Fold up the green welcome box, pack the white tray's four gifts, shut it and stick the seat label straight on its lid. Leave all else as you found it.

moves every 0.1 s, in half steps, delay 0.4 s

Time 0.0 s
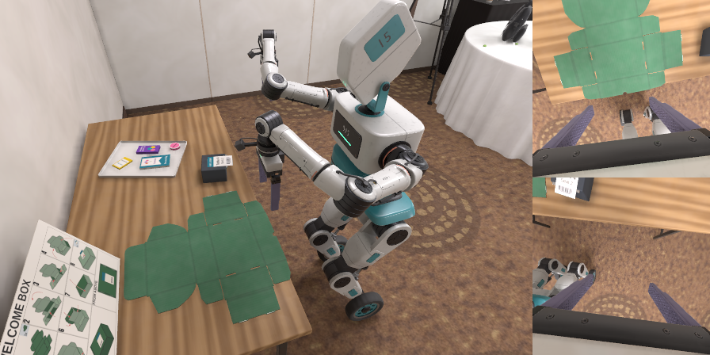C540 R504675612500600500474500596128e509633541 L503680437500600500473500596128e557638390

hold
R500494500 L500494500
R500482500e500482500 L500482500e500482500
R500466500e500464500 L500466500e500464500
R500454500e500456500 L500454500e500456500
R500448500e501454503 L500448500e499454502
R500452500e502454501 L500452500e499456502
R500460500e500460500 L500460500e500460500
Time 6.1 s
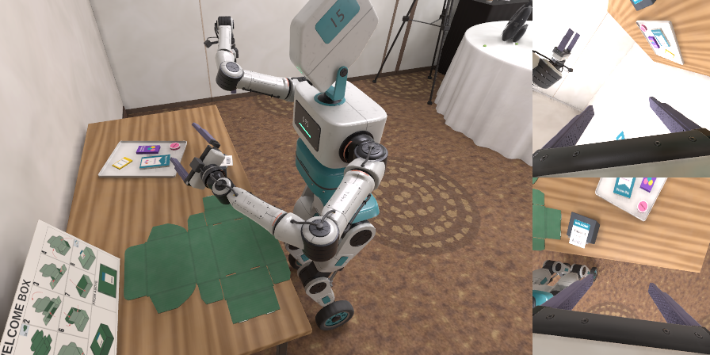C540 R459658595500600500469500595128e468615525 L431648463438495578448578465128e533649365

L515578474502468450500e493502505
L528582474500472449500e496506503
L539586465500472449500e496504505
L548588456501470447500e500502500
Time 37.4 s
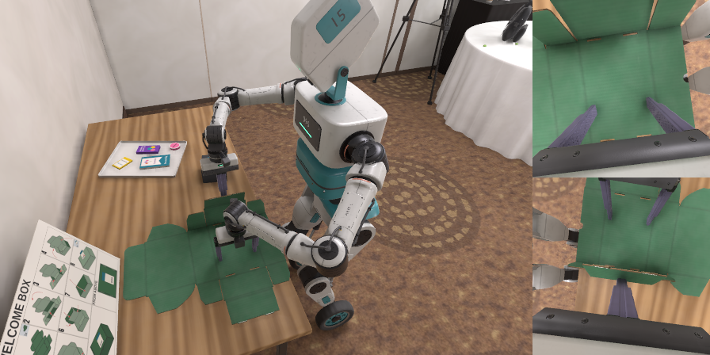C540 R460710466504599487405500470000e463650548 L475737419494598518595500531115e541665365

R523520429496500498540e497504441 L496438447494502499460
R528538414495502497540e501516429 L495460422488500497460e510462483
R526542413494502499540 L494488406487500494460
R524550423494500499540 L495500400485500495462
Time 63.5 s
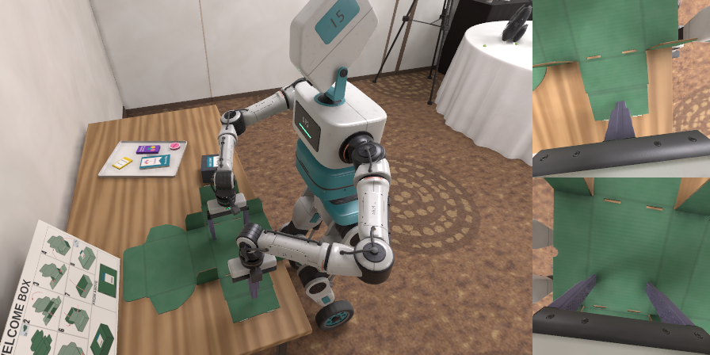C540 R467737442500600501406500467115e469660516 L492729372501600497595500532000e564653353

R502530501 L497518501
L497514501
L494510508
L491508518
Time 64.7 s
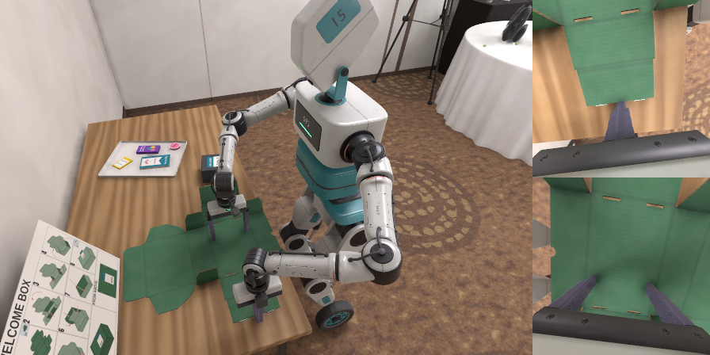C540 R466738442500600501405500467115e470660515 L495738360501600494594501533000e566654353

L490488522
L489484523
L490478526
L489472528
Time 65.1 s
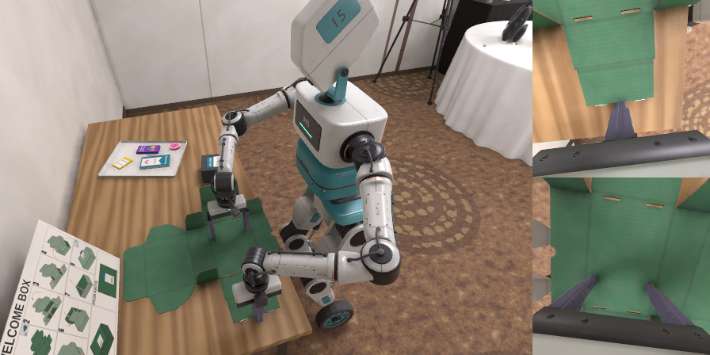C540 R466738442500600501405500467115e470660516 L495738360502600493594501534000e566654353

L488466530
L486464533
L486468533
L488482525
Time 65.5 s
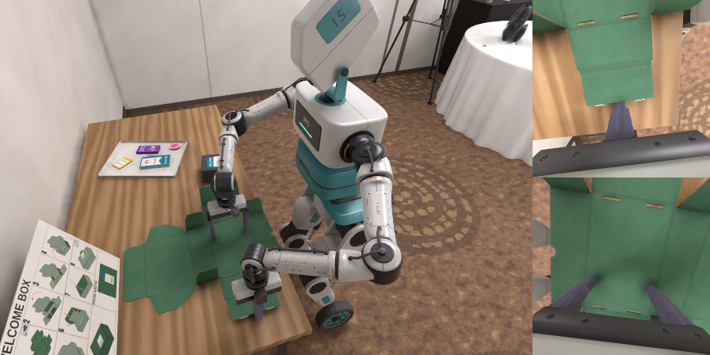C540 R466738442500600501405500467115e470660516 L495734361502600493594501534000e566653353

hold
hold
hold
L490488522
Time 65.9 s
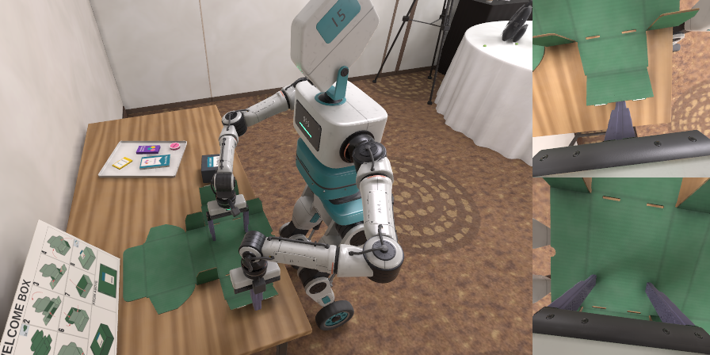C540 R466738442500600501405500467115e470660516 L494726365501600494594501533000e566651352

L484474537
L479474548
L480484550
L484512539506500501500
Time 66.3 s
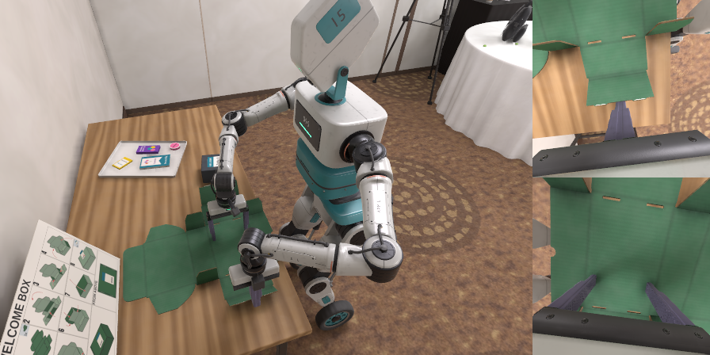C540 R466738442500600501405500467115e470660516 L493725366501600495594501533000e565651352

L490540522510500503500
L497548507517500506500
L497540501527500509500
L499534497529500509500
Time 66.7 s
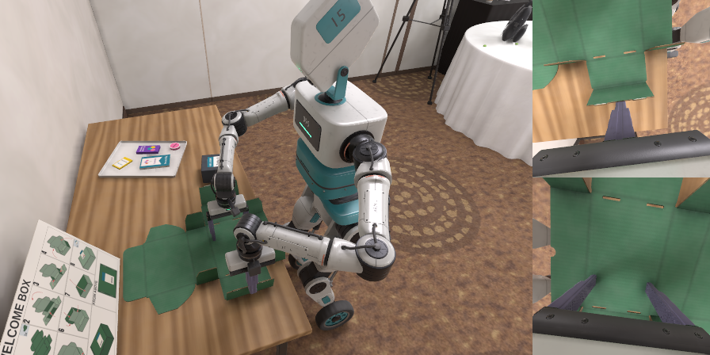C540 R466738442500600501405500467115e470660516 L490720375501600496594501533000e560651353

L496532498528500511500
L496528498524500509500
L496526498521500508500
L498526499519500507500
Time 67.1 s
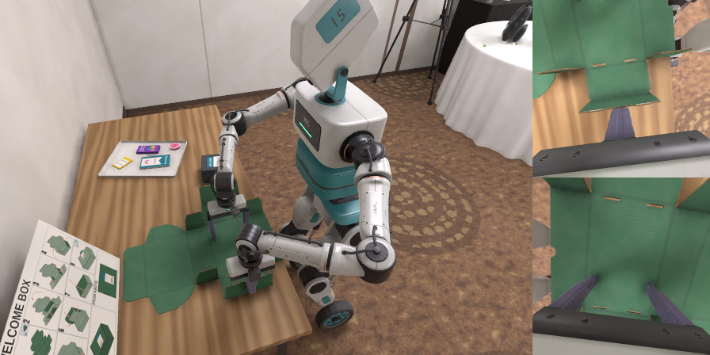C540 R466738442500600501405500467115e470660516 L489728378497600509594500533000e564654353

L497522501517500506500e507500499
L496502505510500503500
L494478508
L493464514496500498500
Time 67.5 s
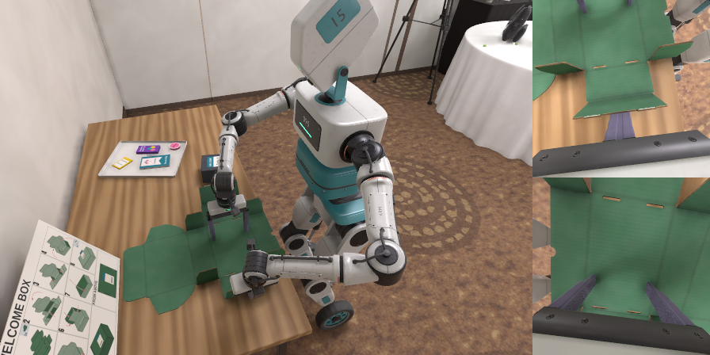C540 R466738442500600501405500467115e470660516 L489734377490596527594501533000e569656353

L491458523493500497500
L487454532489500495500
L482452542485500495500
L479458552479500492500
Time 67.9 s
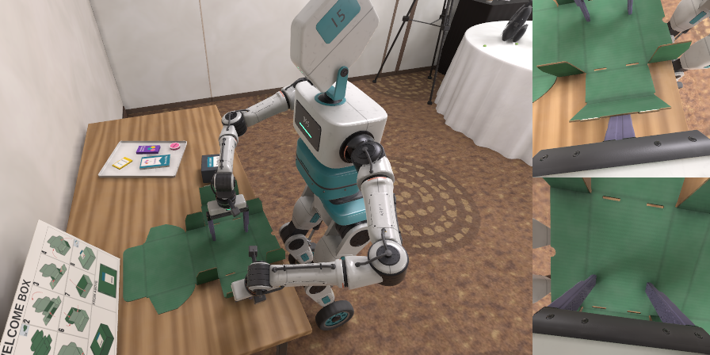C540 R466738442500600501405500467115e470661516 L489734378487593534594501533000e570655353

L475468561477500491500
L475484561481500493500
L479492552486500493500
L494476517
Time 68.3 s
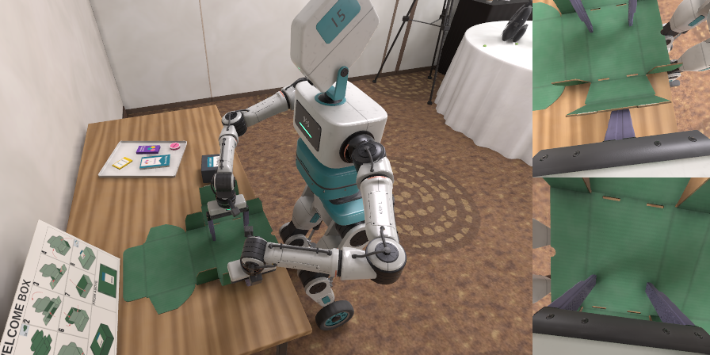C540 R466738442500600501405500467115e470661516 L487723385490596526594501533000e567653353

L504452482503500499500
L506442474
R502528501 L504448482
R502520501 L501450489e504476495
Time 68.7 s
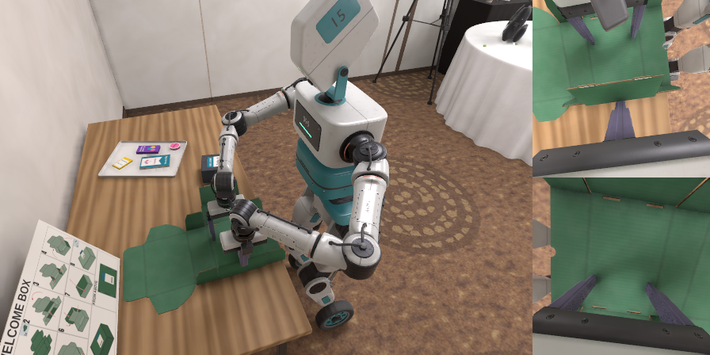C540 R466738442500600501405500467115e470661516 L482717397495599512594501533000e553653356

R502510501500500500500 L503454495500500500517
R502498501496500498500 L518482527496500500500
R501486498490500497500 L536512564492500503534
R502482496480500495500 L545526582490500502500
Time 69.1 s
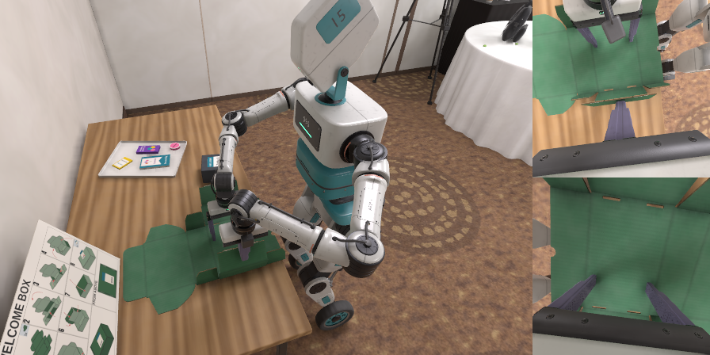C540 R466738442500600501405500467115e470661516 L484706394495599513594500533000e555649355

R503490495475500492500e486504553 L545528582490500502529
R502498496477500491500 L542532580489500504500
R502498496484500492500 L541540577491500505514
R501500498491500496500 L539550572490498506500
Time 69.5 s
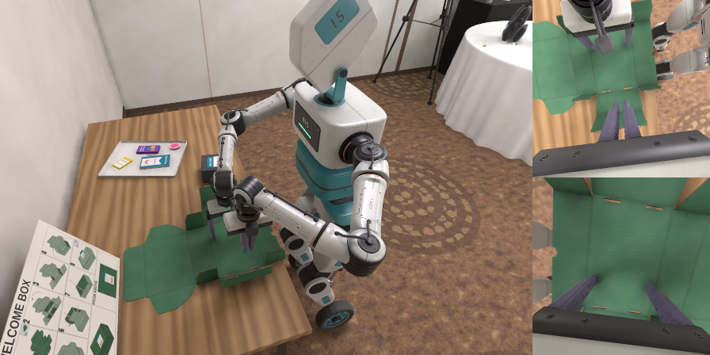C540 R467737442501600498405500467115e469661518 L488701400494599509594503533021e555647354

L535560566491498509510
L530570557493500510500
L524574547493500510500
L516568527496500509500e486540520
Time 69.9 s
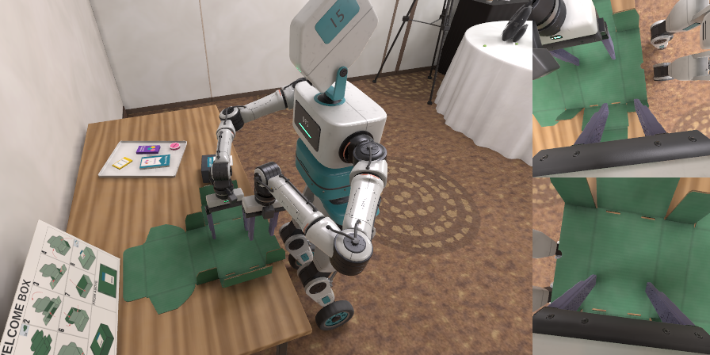C540 R467735441506598482405500467115e467662528 L498708418491600501594508532064e548650357

L508558511499500506500e505528509
L504534502e507514503
L502510501499502502500
hold
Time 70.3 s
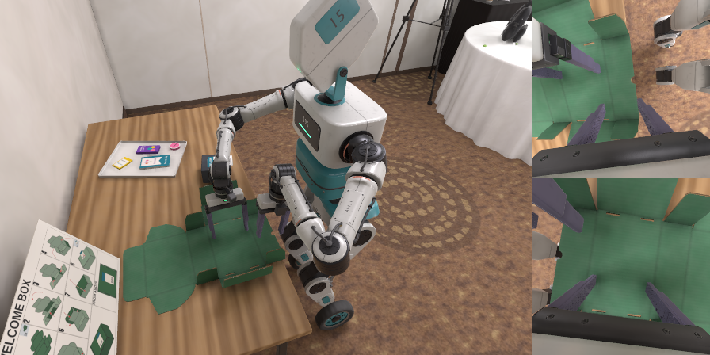C540 R467735441507598480405500468115e466663529 L504723430483598494593518532074e540661363

R500500500
L500504500
R500506500 L498514499501500498500
R500514500 L496526498
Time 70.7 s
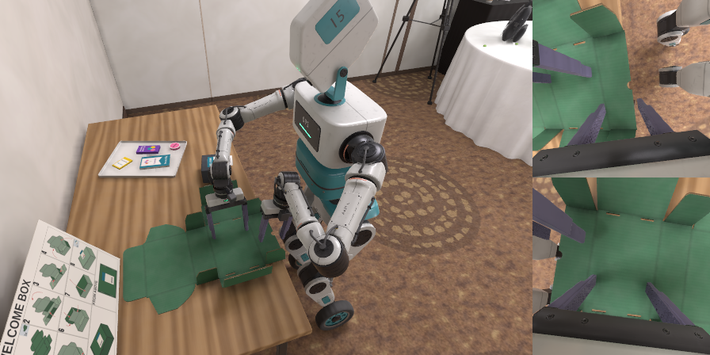C540 R467735441507598480405500468115e466663529 L505731432480598493592521532074e540664364

R500516500 L496530498
R500516500 L498528499
R500516500 L498518499
R500520500
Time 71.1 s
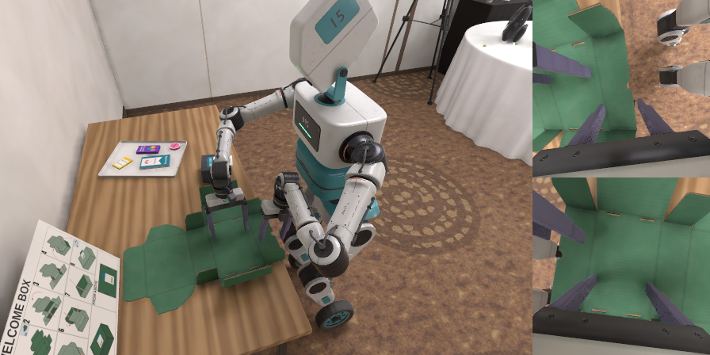C540 R467735441507598480405500468115e467663529 L505732432480598493592521532074e540665365

R500526500
R500532500 L496500498
R502534501 L488500497501498498500
L477502491
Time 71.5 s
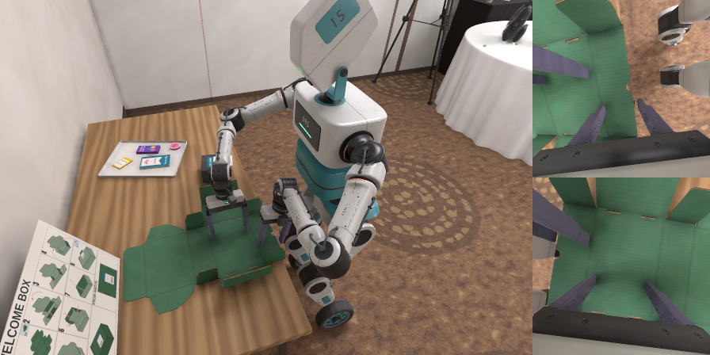C540 R467737441507598480405500468115e467664529 L505738432480598493593521532074e541667365

R504534502 L477502491
L481498493
L481498493
hold
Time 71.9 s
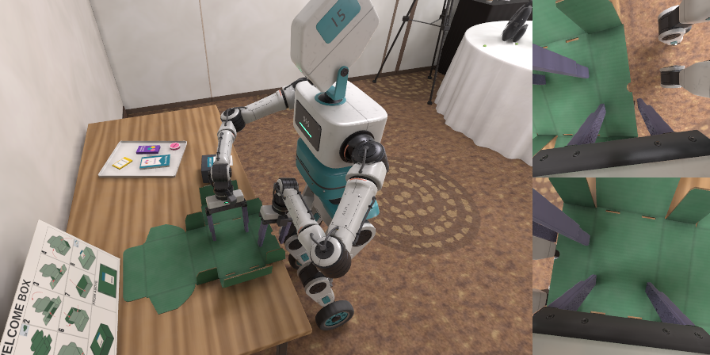C540 R467737441507598480405500468115e467664529 L504738432481598493592521532074e541667365

hold
hold
R504534500 L483496494500500504500
L481492493
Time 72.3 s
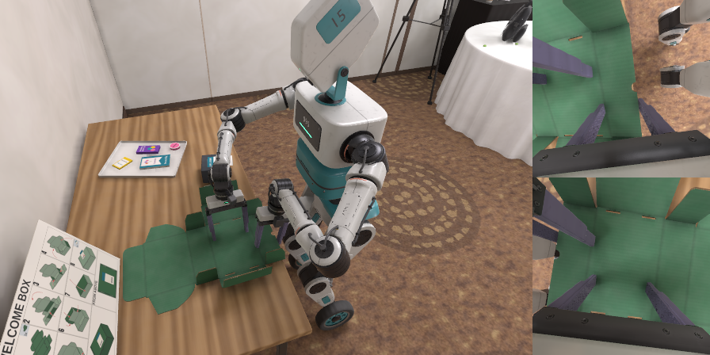C540 R467737441507598480405500468115e467664529 L502738431483598494593518532076e541666365

L481486493
L481482493
L483480494500500504500
L481476493502500501500
L478472494502498496500
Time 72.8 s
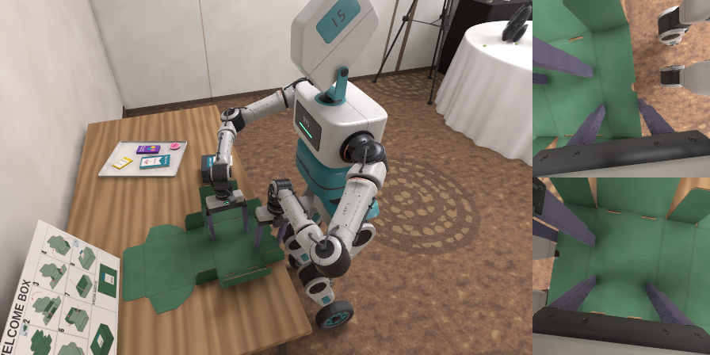C540 R467737441507598480405500468115e467664528 L502738430483598494593518532076e541666365

L475470492503498495500
L469466492503500495500
L461466488503498495500
R504530502 L452474484503498493500
